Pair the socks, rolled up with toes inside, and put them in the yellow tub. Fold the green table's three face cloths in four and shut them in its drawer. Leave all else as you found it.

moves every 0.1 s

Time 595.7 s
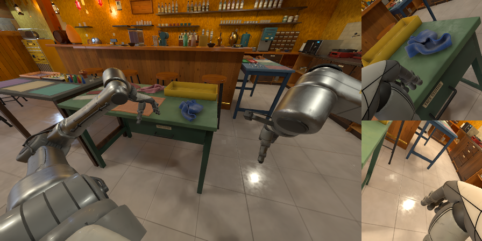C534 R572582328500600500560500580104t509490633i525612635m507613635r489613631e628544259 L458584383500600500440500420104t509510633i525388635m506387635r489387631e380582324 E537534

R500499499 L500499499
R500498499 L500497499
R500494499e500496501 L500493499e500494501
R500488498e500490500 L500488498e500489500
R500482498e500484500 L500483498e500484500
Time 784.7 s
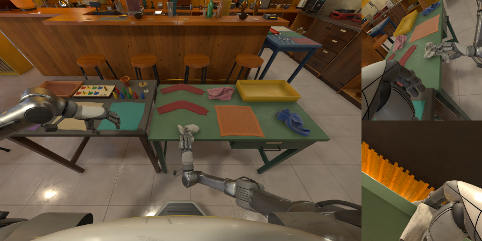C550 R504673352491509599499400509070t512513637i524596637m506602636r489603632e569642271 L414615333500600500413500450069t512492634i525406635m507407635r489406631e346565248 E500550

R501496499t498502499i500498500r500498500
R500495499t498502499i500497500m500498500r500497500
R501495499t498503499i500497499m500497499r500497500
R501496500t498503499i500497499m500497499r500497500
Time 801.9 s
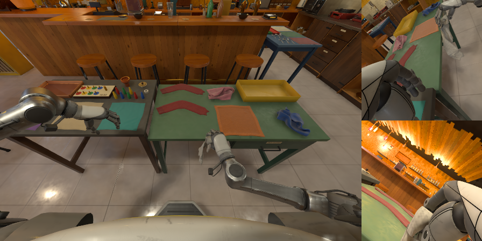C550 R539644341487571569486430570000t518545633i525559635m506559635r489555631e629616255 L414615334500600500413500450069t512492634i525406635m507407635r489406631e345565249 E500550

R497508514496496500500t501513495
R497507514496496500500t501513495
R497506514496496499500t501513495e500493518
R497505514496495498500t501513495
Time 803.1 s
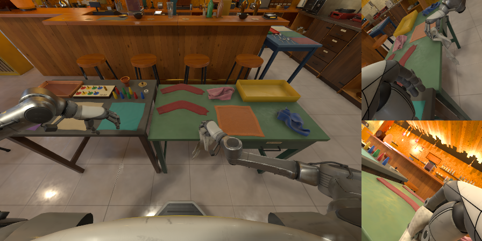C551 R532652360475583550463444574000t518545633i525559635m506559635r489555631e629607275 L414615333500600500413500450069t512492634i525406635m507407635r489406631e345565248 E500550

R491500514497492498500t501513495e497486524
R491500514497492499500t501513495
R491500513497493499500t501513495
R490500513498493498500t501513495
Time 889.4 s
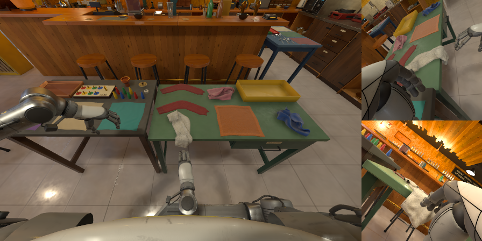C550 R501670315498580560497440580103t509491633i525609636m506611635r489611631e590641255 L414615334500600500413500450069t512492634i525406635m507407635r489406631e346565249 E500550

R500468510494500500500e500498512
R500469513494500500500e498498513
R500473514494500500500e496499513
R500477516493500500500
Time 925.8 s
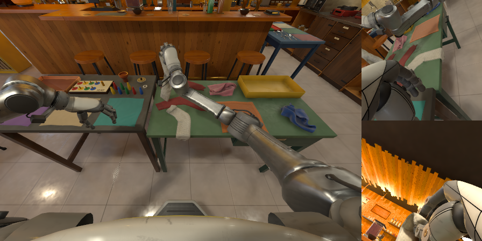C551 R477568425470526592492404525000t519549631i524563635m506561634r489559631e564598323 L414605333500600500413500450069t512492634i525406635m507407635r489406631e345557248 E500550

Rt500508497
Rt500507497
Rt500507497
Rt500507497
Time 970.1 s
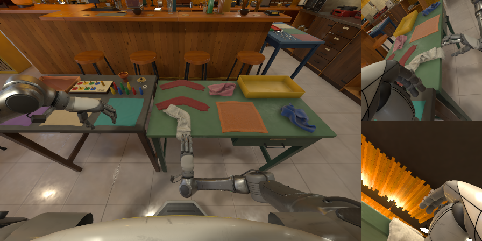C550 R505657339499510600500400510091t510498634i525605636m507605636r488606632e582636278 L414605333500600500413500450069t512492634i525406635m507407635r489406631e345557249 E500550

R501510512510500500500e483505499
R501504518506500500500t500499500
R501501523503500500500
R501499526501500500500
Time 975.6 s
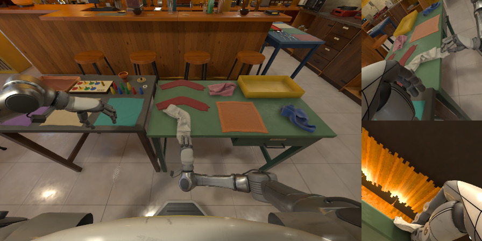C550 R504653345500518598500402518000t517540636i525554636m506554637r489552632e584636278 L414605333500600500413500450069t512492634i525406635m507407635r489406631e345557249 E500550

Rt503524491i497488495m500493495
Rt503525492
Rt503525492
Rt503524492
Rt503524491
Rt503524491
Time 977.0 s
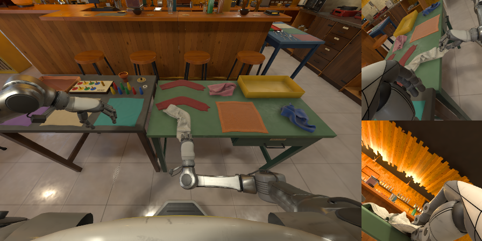C550 R505649346499545589500411545000t517540636i526552635m507553635r489551632e590634277 L414605333500600500413500450069t512492634i525406635m507407635r489406631e345557249 E500550

R501490502483500500500t503524492
R501490502483500500500t503524492e503498501
R501490503483500500500t503524492e501498504
R501491504483500500500t503524491e499498505
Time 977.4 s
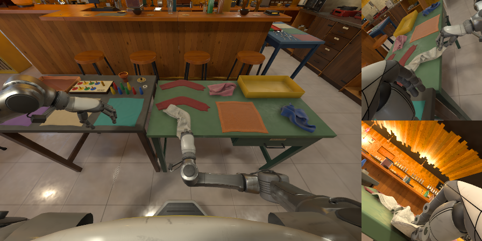C550 R505646346499566575500425566000t517540636i527552635m507553635r489551632e592634277 L414605333500600500413500450069t512492634i525406635m507407635r489406631e345557249 E500550

R501491505483500500500t503524491e497499505
R501491505484500500500t503524491e495499507
R501492505484501500500t503524491e493498509
R501493506483500500500t503524491
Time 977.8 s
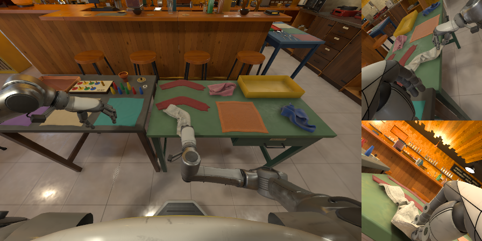C551 R505644348500582557500443582000t517540636i527552635m507553635r489551632e590633279 L414605333500600500413500450069t512492634i525406635m507407635r489406631e345557249 E500550

R500494506483500500500t503524492
R501494506483500500500t503524492
R501495506483500500500t503524492
R501495507483500500500t503524491
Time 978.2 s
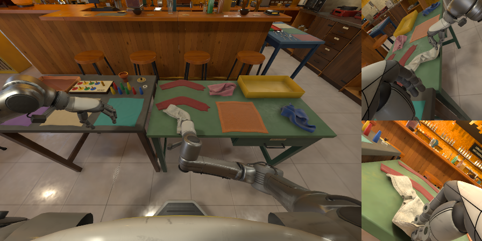C551 R505643350499594535499465594000t517541636i527552635m507553635r489551632e587632284 L414605333500600500413500450069t512492634i525406635m507407635r489406631e345557249 E500550

R500496507483500500500t503524491e488493518
R501497507482500499500t503524491e488492519
R501497507483500499500t503524491e487492518
R501497507483501500500t503524491e486493517
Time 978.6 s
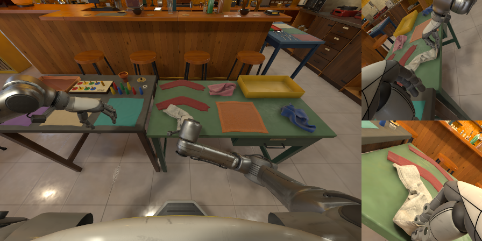C551 R505643352500599510499490599000t517541636i527552635m507553635r489551632e582629291 L414605333500600500413500450069t512492634i525406635m507407635r489406631e345557249 E500550

R501497507483501500500t503524492
R501498507483500500500t503524492
R501498507483500500500t503524492
R501499507483500500500t503524491
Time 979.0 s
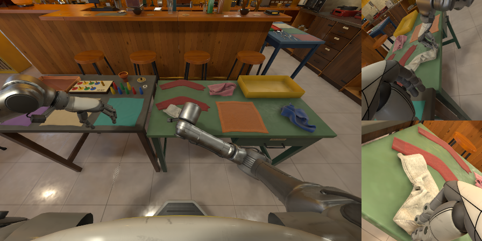C551 R505642355500599485500515599000t517541636i527552635m507553635r489551632e576626297 L414605333500600500413500450069t512492634i525406635m507407635r489406631e345557249 E500550

R501500507483500500500t503524491m499493497
R501502507483500500500t503524491
R500502507483500500500t503524491e490486518
R501502508483500500500t503524491e495481522
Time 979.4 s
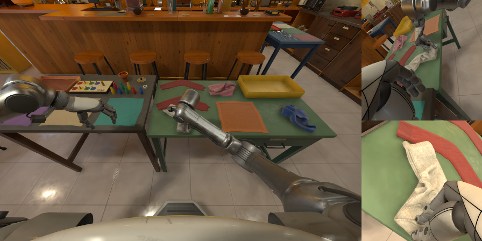C551 R505643357500592461500539592000t517541636i527552635m507553635r489551632e571622303 L414605333500600500413500450069t512492634i525406635m507407635r489406631e345557249 E500550

R501502508483500500500t503524491e499478523
R501503507483500500500t503524491e499477522
R501503506483500500500t503524491e499476521
R502503506483500500500t503524491e498475521
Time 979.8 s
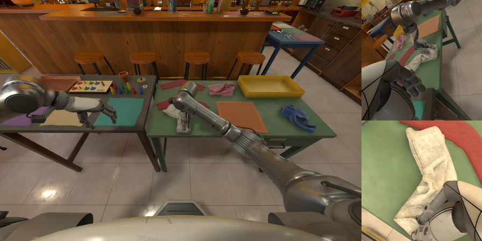C551 R505644359501579439500561579000t517541636i527552635m507553635r489551632e570613312 L414605333500600500413500450069t512492634i525406635m507407635r489406631e345557248 E500550

R501503505485500501500t503524491e497477519
R501503504487500501500t503524491e497478517
R501502503489500500500t503524491e497481514
R501501502492501500500t503524491e496485511
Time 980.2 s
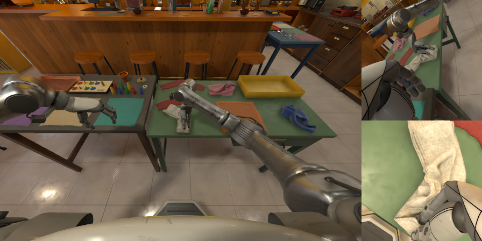C551 R505645360501566425499575566000t517541636i527552635m507553635r489551632e569604319 L414605333500600500413500450069t512492634i525406635m507407635r489406631e345557248 E500550

R501500501496501500500t503524491
Rt503524491
Rt503524491
Rt503524491
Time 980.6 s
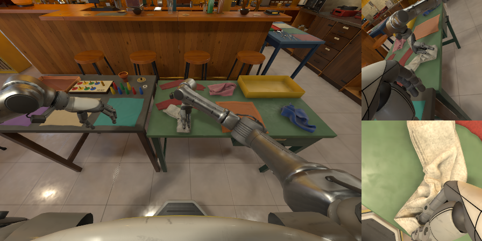C551 R505645360500565424500576565000t517541636i527552635m507553635r489551632e569602320 L414605333500600500413500450069t512492634i525406635m507407635r489406631e345557248 E500550

Rt503524491
Rt503522492i496492496m499495497r500501500e500496503
Rt502513495i498498499m499500499r500504500
R501499498t501507498i499502500m499502500r500505500e503492505
R501498497t500501499i500510502m500507501r500508500e504492505
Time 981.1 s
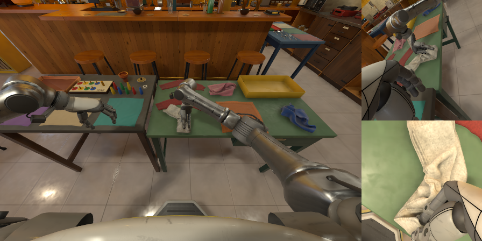C551 R505645360500565424500576565000t517540636i525553635m506554635r489555632e570601321 L414605333500600500413500450069t512492634i525406635m507407635r489406631e345557248 E500550

R501497497t501504499i499506501m500504501r500503500e504491505
R501497498499500500500t500501498i500511500m500506500r500504500e503492504
R501496498t501503499i500506498m500501500r500501500e502491505
R500495499t500499499i500508497m500503500r500504500e502491505
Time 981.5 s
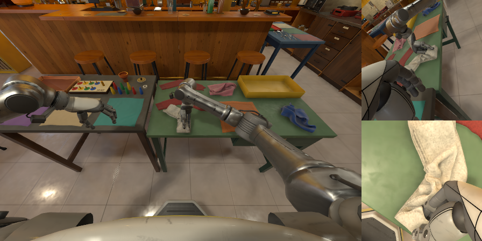C551 R505644359500564423500577564002t517542634i525561636m506560635r489560631e572597322 L414605333500600500413500450069t512492634i525406635m507407635r489406631e345557248 E500550

R500495501501500501500i500501500m500501500r500501500e502490505
R501494505503500501500t499494500i500502501m500504500r500504500e502489506
R501493510504500500500i500501501m500504500r500504500e502485507
R501492513506500500500t499493500i500505500m500507500r500507500e502480510
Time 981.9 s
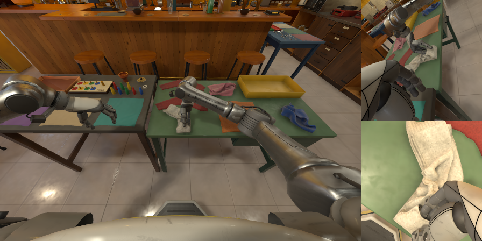C551 R504643362500566425500575566010t516538634i525564635m506564636r489564631e574593325 L414605333500600500413500450069t512492634i525406635m507407635r489406631e345557248 E500550

R501490515508500500500t500497500i500502500m500503500r500503500e503481509
R501489514510500500500t499495500i500504500m500504500r500504500e505487505
R501489509512500501500t500497500i500502500m500502500
R501489503514500501500t499496500i500503500m500503500r500503500
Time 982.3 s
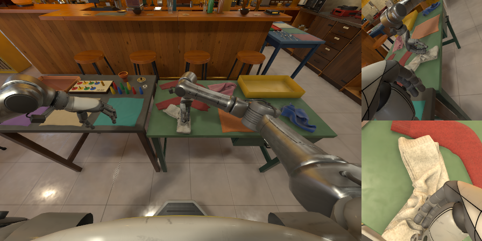C551 R504639368500576435499565576020t516533634i525569635m506569636r489569631e577587327 L414605333500600500413500450069t512492634i525406635m507407635r489406631e345557248 E500550

R501491498515500500500i500502500m500502500r500502500
R500492495516500500500t500498500i500502500m500502500r500502500
R499493494516500500500t500498500i500503500m500503500r500503500
R498494494515500500500
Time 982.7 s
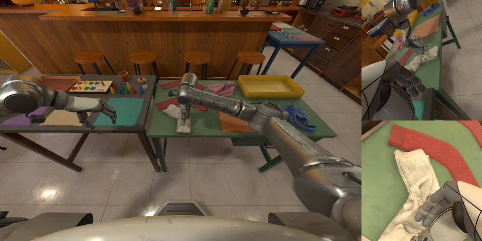C551 R504636368500589454499546589025t515530634i525571635m507571636r489572632e583588325 L414605333500600500413500450069t512492634i525406635m507407635r489406631e345557248 E500550

R499495494515500500500t500498500i500502500m500502500r500502500
R499496493516500500500t500498500
R500497493516500501500t500497500i500502500m500502500r500502500
R500499492515500501500
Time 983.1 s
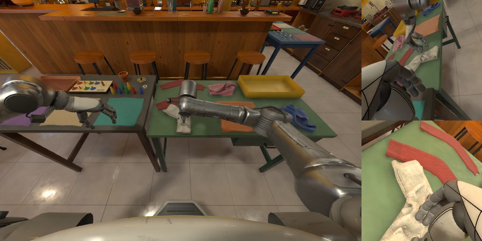C551 R503635367500597475499525597029t515528634i525573635m507574636r489574632e587591322 L414605333500600500413500450069t512492634i525406635m507407635r489406631e345557248 E500550

R499501492515500500500t500497500i500503500m500503500r500503500
R499501492516500500500
R499502491516500500500t500498500i500502500m500502500r500502500
R500503490516500500500
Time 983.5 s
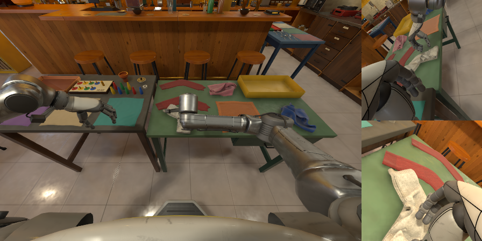C551 R503635365500600497499503600035t514525634i525576635m507577636r489577632e590596319 L414605333500600500413500450069t512492634i525406635m507407635r489406631e345557248 E500550

R500504490516500500500t500498500i500502500m500502500r500502500e504509493
R500505489515500500500
R500506489515500500500t500497500i500503500m500502500r500503500
R500507489516500500500i500502500m500502500
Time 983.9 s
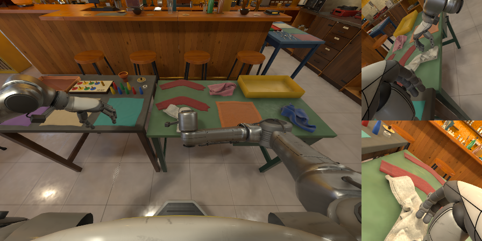C551 R502637362500598520499480598039t514523634i525579635m507579636r489579632e591600316 L414605333500600500413500450069t512492634i525406635m507407635r489406631e345557248 E500550

R500507489515500500500i500502500m500502500
R500507490513500501500
R500506491510500501500t500498501i500501500m500501500r500501500
R500505494508500500500
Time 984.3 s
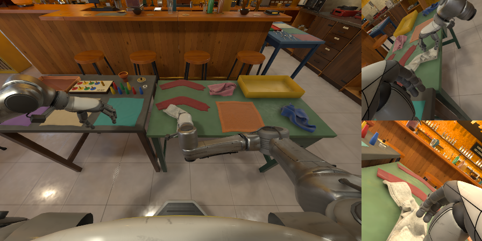C551 R502640359499592538500462593043t514521634i525581635m507581636r489581632e591606312 L414605333500600500413500450069t512492634i525406635m507407635r489406631e345557249 E500550

R500503496505500500500t500499500
R501501498502500500500
hold
hold
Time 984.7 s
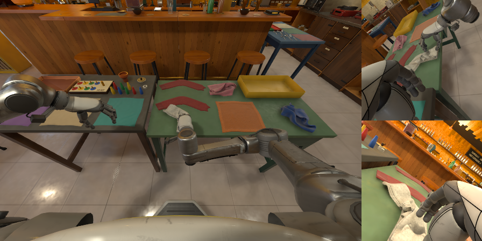C551 R502641358499591542499458591044t514520634i525581635m507581636r488582632e591607311 L414605333500600500413500450069t512492634i525406635m507407635r489406631e345557249 E500550

hold
R501499498t500499500i500501500m500501500r500501500
Ri500502500m500502500r500502500e499497502
R501500497501500500500t500497500i500503500m500503500r500503500
R501500496t500499500i500501500m500501500r500501500
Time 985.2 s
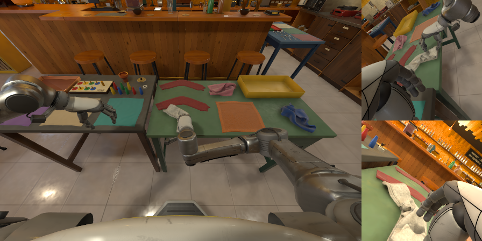C551 R502641357500590543499457590048t513519634i525583635m507583636r488584632e591607311 L414605333500600500413500450069t512492634i525406635m507407635r489406631e345557249 E500550

R501500494501500500500t499496500i500504500m500504500r500504500
R500500494501500500500t500499500i500501500m500501500r500501500
R500501495501500500500t499496500i500504500m500504500r500504500
R501501495502500500500t500499500i500501500m500501500r500501500
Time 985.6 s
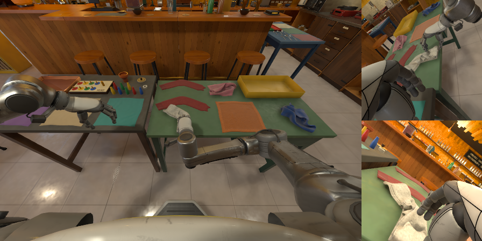C551 R502641355500590544499456590054t513516634i525586635m507586636r488587632e591608310 L414605333500600500413500450069t512492634i525406635m507407635r489406631e345557249 E500550

R502502495t499496500i500504500m500504500r500504500
R501502495t500499500i500501500m500501500r500501500
R501502495501500500500t499496500i500504500m500504500r500504500
R501502495t500499500i500501500m500501500r500501500
